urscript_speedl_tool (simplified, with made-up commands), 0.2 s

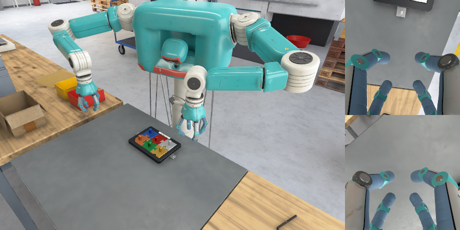R -362 532 837, -1 100 0, 86 1 -52, 35, tips 0 -24 123, 24 0 123, 0 24 123, -24 0 123. L 71 515 639, -1 100 0, -21 0 98, 50, tips 0 32 123, 32 0 123, 0 -32 123, -32 0 124. Base. Camera 680, 0 57 82, 100 0 0

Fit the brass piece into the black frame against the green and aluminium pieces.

halt
